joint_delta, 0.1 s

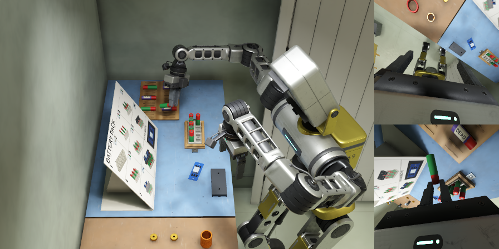R joints 117 105 -111 92 108 -83 49, 339 -519 121, 29 36 -89, -81 -41 -43, 17. L joints 126 19 -87 96 -54 100 -98, 341 23 334, 0 0 -100, 0 -100 0, 110. Torso joints 409. Base. Camera 831 918 1484, -26 -67 -70, -93 36 0

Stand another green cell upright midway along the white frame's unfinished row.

R502545531544539477591496
